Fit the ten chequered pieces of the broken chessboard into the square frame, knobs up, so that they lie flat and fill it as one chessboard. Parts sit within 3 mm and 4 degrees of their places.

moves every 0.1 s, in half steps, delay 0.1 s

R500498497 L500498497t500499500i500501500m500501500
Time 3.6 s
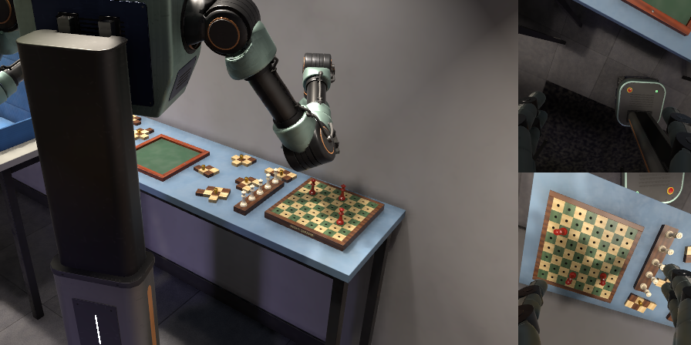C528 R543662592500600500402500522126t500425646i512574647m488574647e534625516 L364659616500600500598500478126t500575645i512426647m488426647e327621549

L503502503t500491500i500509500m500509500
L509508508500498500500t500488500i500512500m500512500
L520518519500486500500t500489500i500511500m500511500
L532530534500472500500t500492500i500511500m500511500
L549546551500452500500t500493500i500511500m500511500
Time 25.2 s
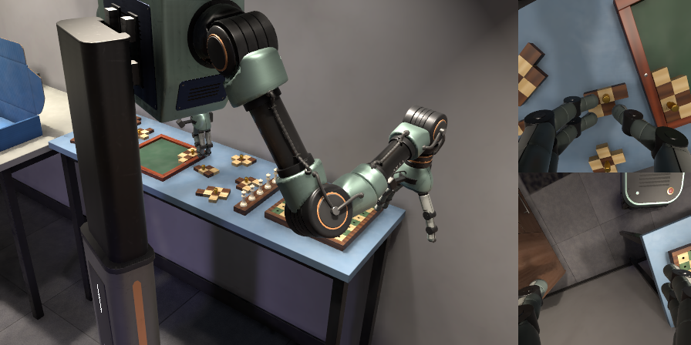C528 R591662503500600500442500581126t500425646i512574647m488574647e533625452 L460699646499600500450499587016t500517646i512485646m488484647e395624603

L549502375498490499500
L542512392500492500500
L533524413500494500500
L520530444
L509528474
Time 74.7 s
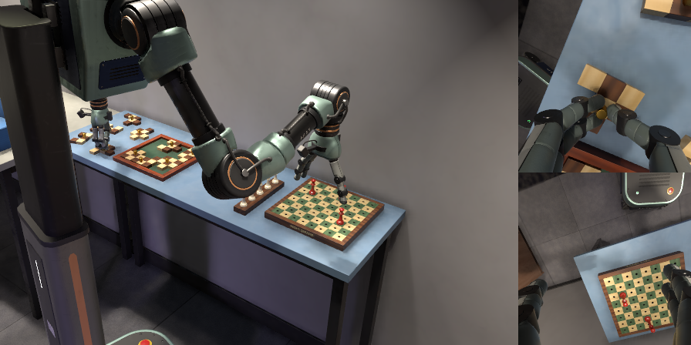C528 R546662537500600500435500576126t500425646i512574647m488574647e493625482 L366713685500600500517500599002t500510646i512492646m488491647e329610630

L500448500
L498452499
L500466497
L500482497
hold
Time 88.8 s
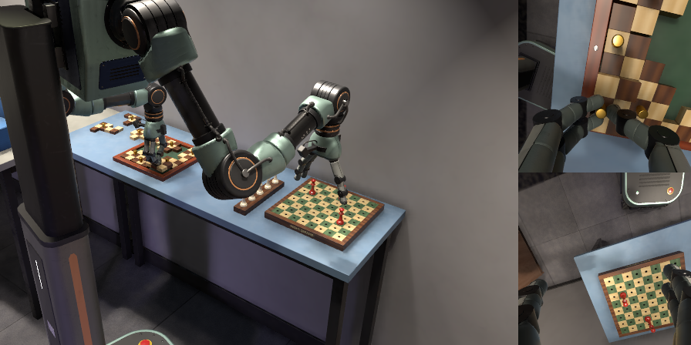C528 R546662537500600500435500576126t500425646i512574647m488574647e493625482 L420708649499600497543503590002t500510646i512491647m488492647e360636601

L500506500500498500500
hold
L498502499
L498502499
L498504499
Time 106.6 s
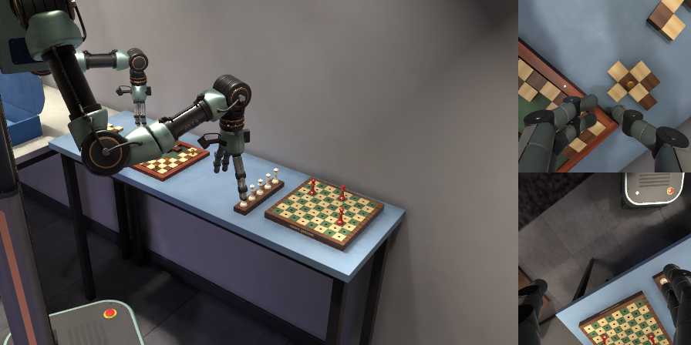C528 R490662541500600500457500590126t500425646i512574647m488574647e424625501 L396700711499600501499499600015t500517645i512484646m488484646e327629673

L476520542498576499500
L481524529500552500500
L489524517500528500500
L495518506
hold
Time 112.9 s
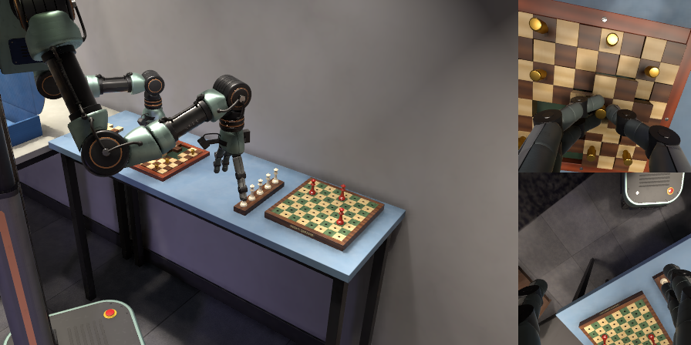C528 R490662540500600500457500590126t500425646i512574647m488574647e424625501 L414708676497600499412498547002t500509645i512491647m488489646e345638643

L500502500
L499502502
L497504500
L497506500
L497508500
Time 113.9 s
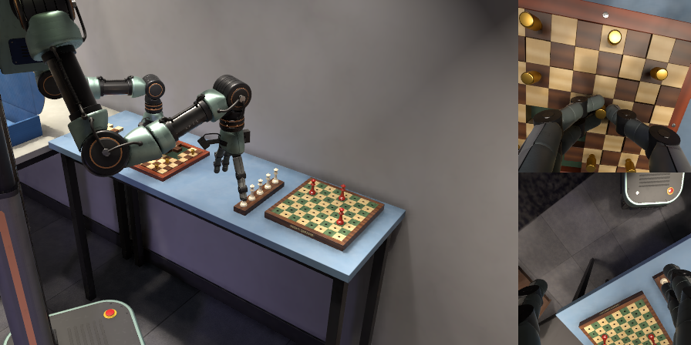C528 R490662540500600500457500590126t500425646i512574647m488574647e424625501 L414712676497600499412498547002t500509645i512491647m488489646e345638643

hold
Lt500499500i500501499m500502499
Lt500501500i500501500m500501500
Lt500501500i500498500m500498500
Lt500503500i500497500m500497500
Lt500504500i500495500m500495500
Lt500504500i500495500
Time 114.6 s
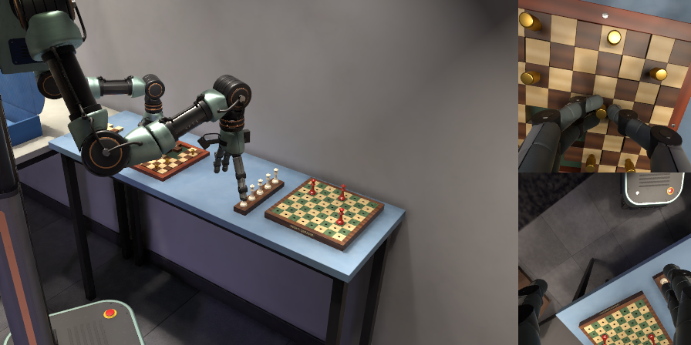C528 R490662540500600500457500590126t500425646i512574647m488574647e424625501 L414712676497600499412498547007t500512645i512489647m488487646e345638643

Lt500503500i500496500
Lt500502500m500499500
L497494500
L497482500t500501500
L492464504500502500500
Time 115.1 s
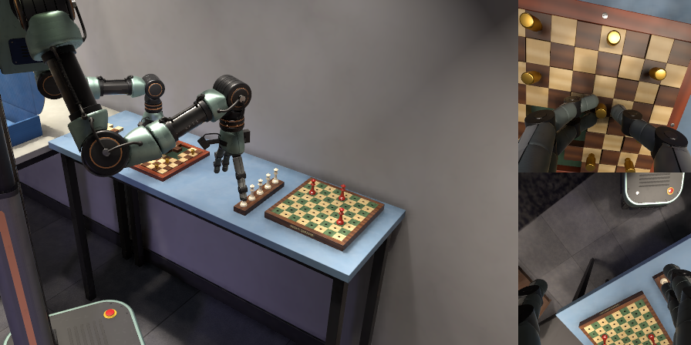C528 R490662540500600500457500590126t500425646i512574647m488574647e424625501 L414711676497600499412498547014t500516645i512485647m488484647e345638643

L485442511500504500500
L462440533500518500500
L429456563500542500500
L406478586500564500500
L395492595500574497500
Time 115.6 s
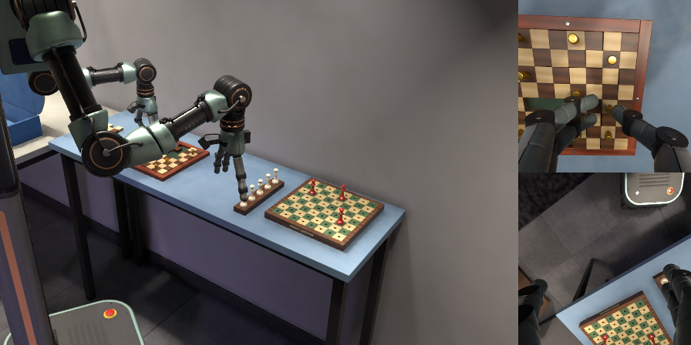C528 R490663540500600500457500590126t500425646i512574647m488574647e424625501 L404699685497600500423498563015t500516645i512485647m488484647e336637649

L394498597500578497500
L397500594498578499500
L398498592500578500500
L397498594500576500500
L398498592500576497500
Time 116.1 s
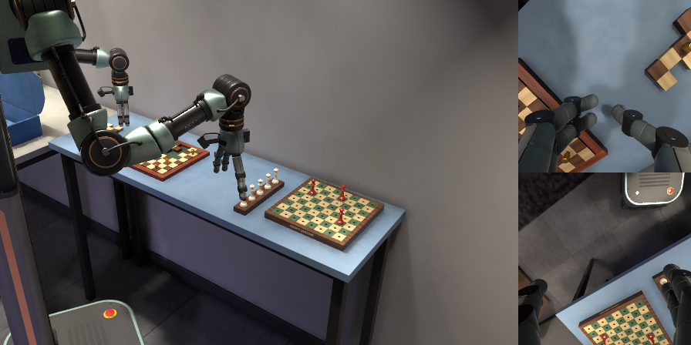C528 R490662541500600500457500590126t500425646i512574647m488574647e424625501 L378699709499600501481499598015t500516645i512485647m488484647e310621676

L398500592498576499500
L406508583498568499500
L425520565500548500500
L449528543501528498500
L475528521501512498500
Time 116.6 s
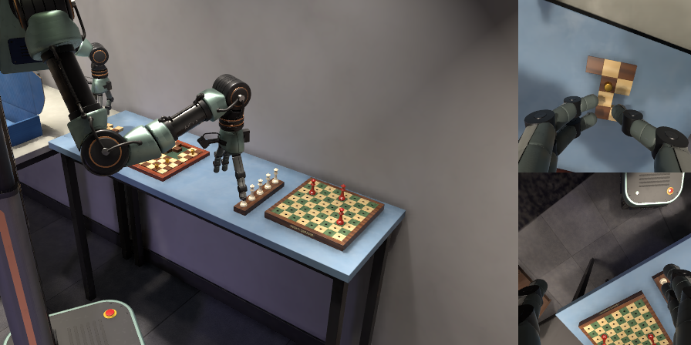C528 R489662541500600500457500590126t500425646i512574647m488574647e424625501 L355702730500600500535500594015t500516645i512485647m488484647e300600692

L489520507500504500500
L497508500
hold
hold
hold
hold
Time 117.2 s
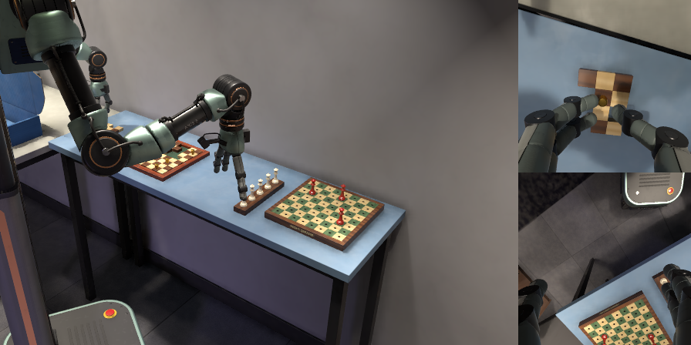C528 R490662541500600500457500590126t500425646i512574647m488574647e424625501 L353706732500600500538500592015t500516645i512485647m488484647e301603691

hold
L500498497
hold
L500498497
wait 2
L498504499
L498512499
L500524500
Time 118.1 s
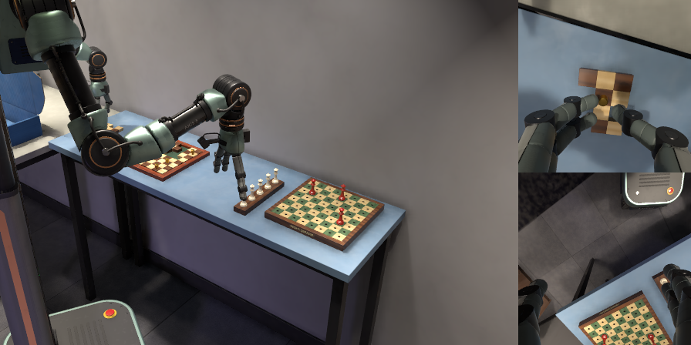C528 R490662541500600500457500590126t500425646i512574647m488574647e424625501 L353706732500600500538500592015t500516645i512485647m488484647e301604690

L500530500
L498528499
L500518497
L500508497
hold
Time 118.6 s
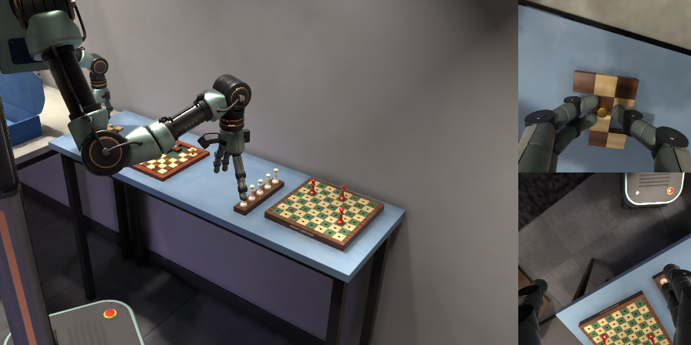C528 R490662541500600500457500590126t500425646i512574647m488574647e424625501 L353713732500600500538500592015t500516645i512485647m488484647e305610687

hold
Lt500496500i500504500m500504500
Lt500495500i500505500m500505500
Lt500495500i500505500m500505500
Lt500495500i500505500m500505500
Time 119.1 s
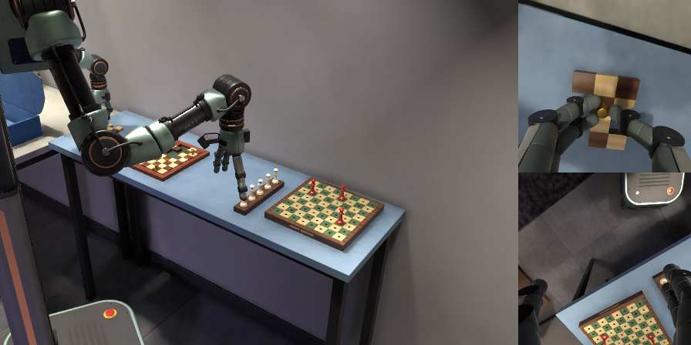C528 R490662541500600500457500590126t500425646i512574647m488574647e424625501 L353713732500600500538500592008t500513645i512488647m488487647e305610686

Lt500495500i500505500m500505500
Lt500500499i500501500m500505500
Lt500497499i500502499m500502499
Lt500496498
Li500503499m500502499
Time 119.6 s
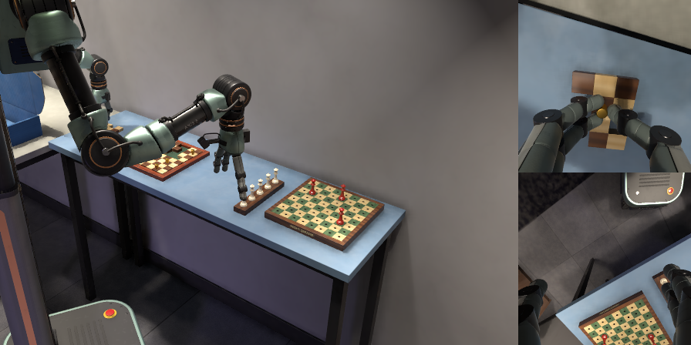C528 R490662541500600500457500590126t500425646i512574647m488574647e424625501 L353713732500600500538500592003t500511646i512491647m488491647e305610686

L500488500m500503499
L500476500
L497458500
L498448499
L498452499
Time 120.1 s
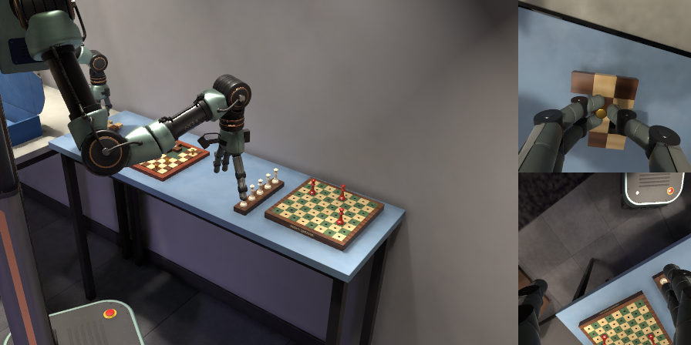C528 R490662541500600500457500590126t500425646i512574647m488574647e424625501 L353708732500600500538500592002t500510645i512492647m488491647e303607689

L500466497
L500482497
hold
hold
L502488494
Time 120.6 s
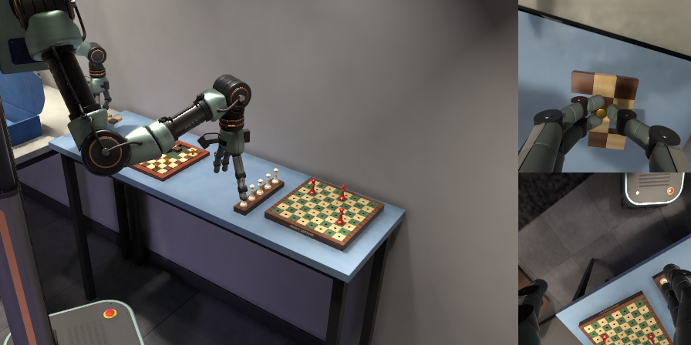C528 R490662541500600500457500590126t500425646i512574647m488574647e424625501 L353702732500600500538500592002t500510645i512492647m488491647e300599693

L509480489
L529478477500492500500
L551480464500482500500
L577486447501464498500
L593492434501448498500
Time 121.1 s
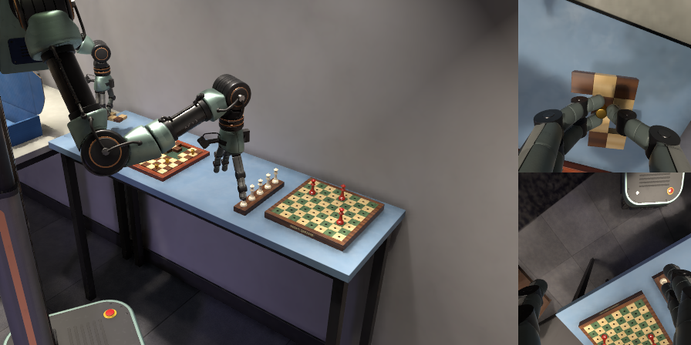C528 R489662541500600500457500590126t500425646i512574647m488574647e424625501 L361698727500600500530500595002t500510645i512492647m488491647e300599693

L607496425500436500500
L611496423500432500500
L611498423500432500500
L611498423501432498500
L611498423501430498500
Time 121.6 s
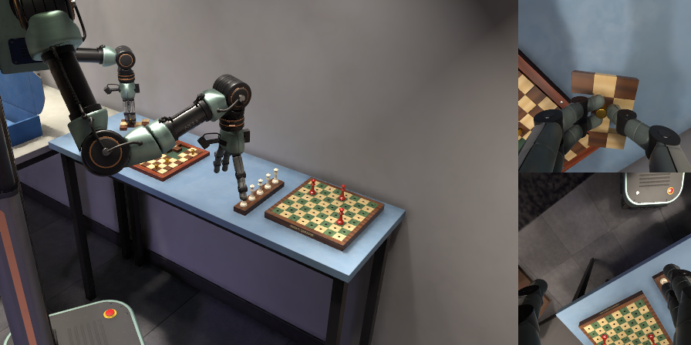C528 R490662541500600500457500590126t500425646i512574647m488574647e424625501 L389698708500600500473500596002t500510645i512492647m488491647e315623677

L609498424500430500500
L613498423500430500500
L611498423501434498500
L608504423501442498500
L597512433500456500500
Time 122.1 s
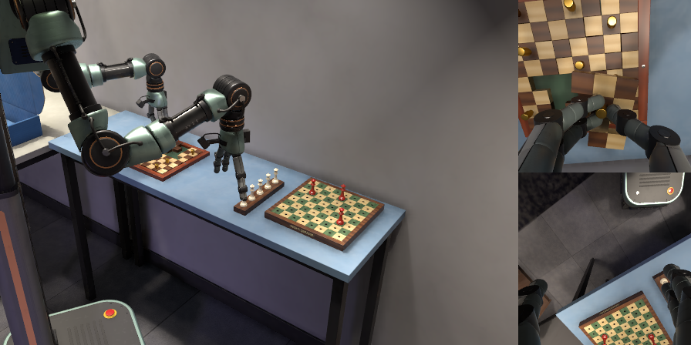C528 R490662541500600500457500590126t500425646i512574647m488574647e424625501 L418698689500600501423499564002t500510645i512492647m488491647e344636655

L575528448500476500500
L548542467
L518542484
L504528495
L497514500
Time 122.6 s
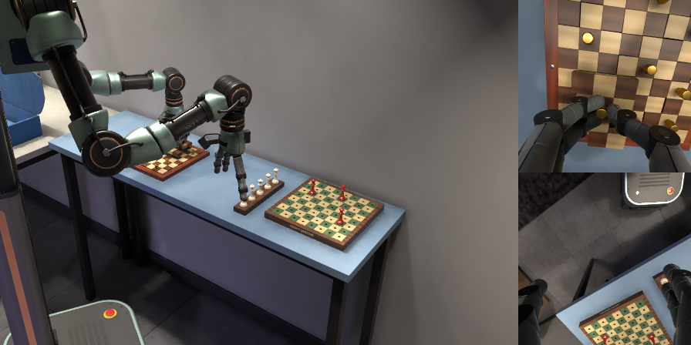C528 R490662540500600500457500590126t500425646i512574647m488574647e424625501 L433706679499600501414499552002t500510645i512492647m488491647e361635645

hold
hold
hold
L497498500500498500500
hold
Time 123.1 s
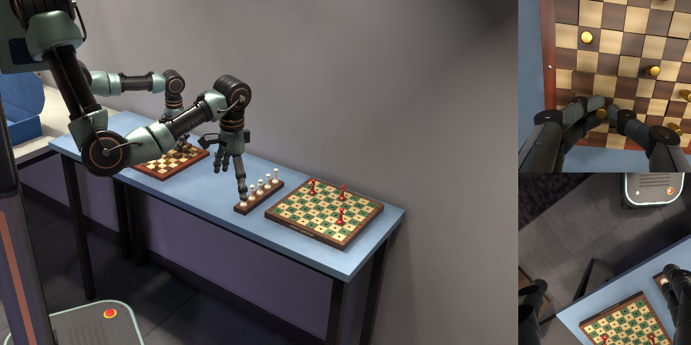C528 R490662540500600500457500590126t500425646i512574647m488574647e424625501 L433708679500600501414499552002t500510645i512492647m488491647e361635645

L497500503501500498500
L497502503501500496500
L497502503
L497502500
hold
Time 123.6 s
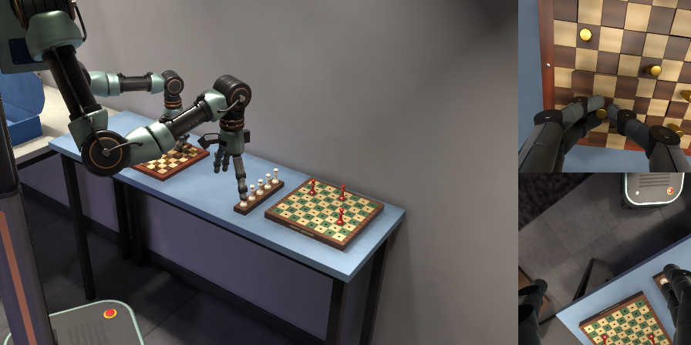C528 R490662540500600500457500590126t500425646i512574647m488574647e424625501 L432708679501600502414500551002t500510645i512492647m488491647e360635645

L498502499
L497504500
L497504500500498500500i500502499m500504498
L497506500
L500508500
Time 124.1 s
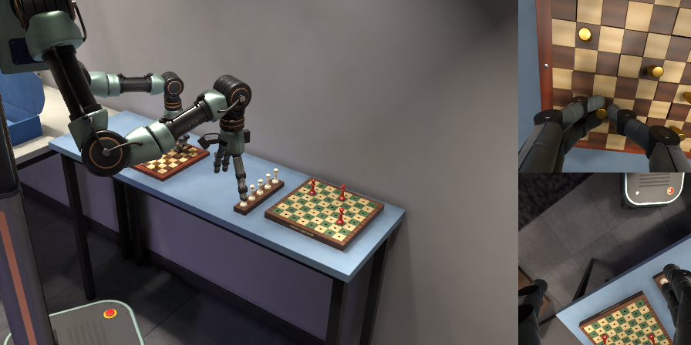C528 R490662540500600500457500590126t500425646i512574647m488574647e424625501 L432710679501600502414500550002t500510645i512492647m488491647e361635645

L500508500m500502499
L499508502
L497506500
hold
hold
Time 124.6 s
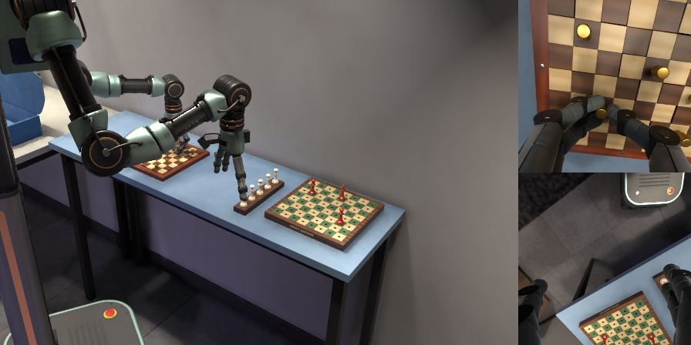C528 R490662540500600500457500590126t500425646i512574647m488574647e424625501 L433712679501600502414500550002t500510645i512492646m488491646e361635646

hold
Lt500499499i500500499m500500499
Lt500503500i500496500m500496500
Lt500506500i500493500m500494500
Lt500506500i500493500m500494500
Li500495500
L497496500i500498500
L497488500
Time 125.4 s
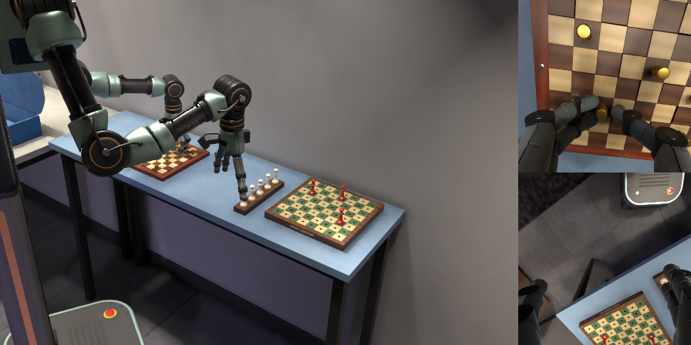C528 R490662540500600500457500590126t500425646i512574647m488574647e424625501 L433712679501600502414500550014t500516645i512485646m488485646e361635646

L497476500t500505500i500495500m500495500
L496456499t500512500i500488500m500488500
L494434498
L479416491499500502500
L463408485
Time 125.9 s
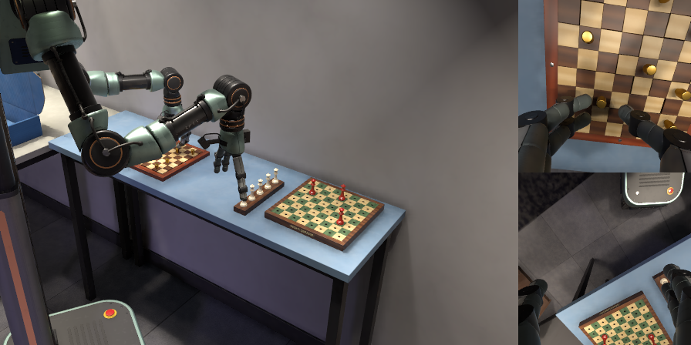C528 R490662540500600500457500590126t500425646i512574647m488574647e424625501 L432704679502600502414500550034t500526645i512475646m488475646e359636644

L456416481497500503500
L457432483
L469454487
L481472492
L491486498
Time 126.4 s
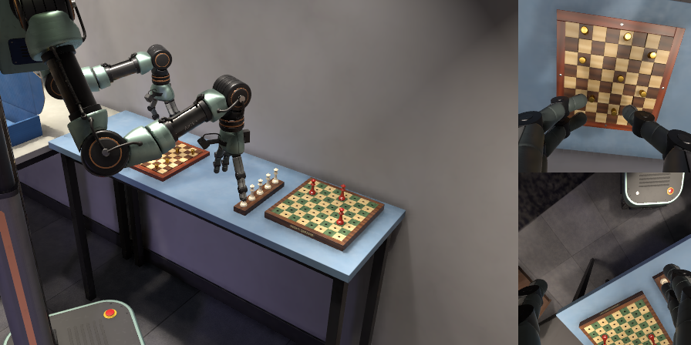C528 R490662540500600500457500590126t500425646i512574647m488574647e424625501 L423685675500600501414500550039t500529645i512472646m488472646e352637641

hold
hold
hold
hold
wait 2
L496500502
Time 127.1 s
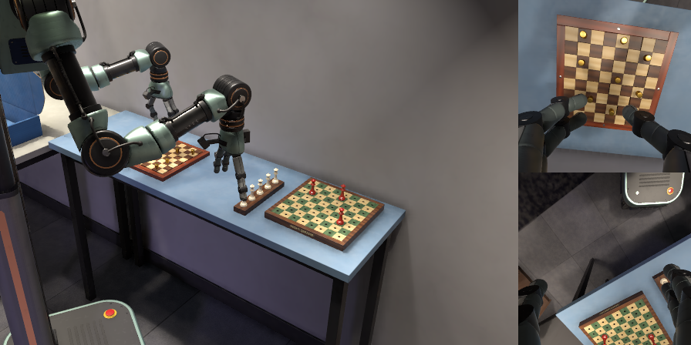C528 R490662540500600500457500590126t500425646i512574647m488574647e424625501 L422683675500600501414500550039t500529645i512472646m488472646e351637640

hold
hold
hold
hold
hold
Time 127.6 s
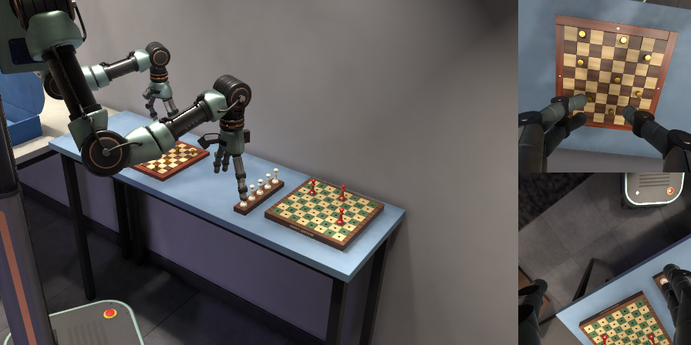C528 R490662540500600500457500590126t500425646i512574647m488574647e424625501 L422683675500600501414500550039t500529645i512472646m488472646e351637641

hold
hold
hold
hold
hold
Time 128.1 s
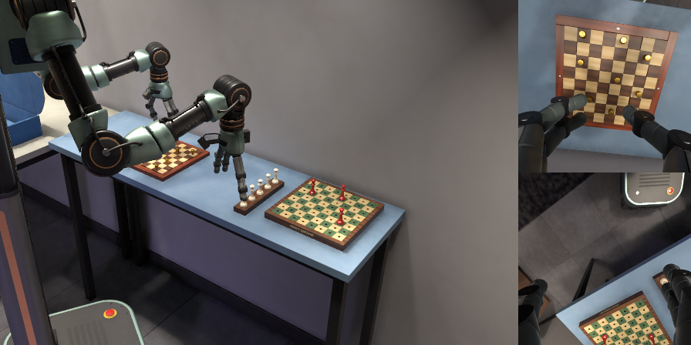C528 R490662540500600500457500590126t500425646i512574647m488574647e424625501 L422683675500600501414500550039t500529645i512472646m488472646e351637641

done
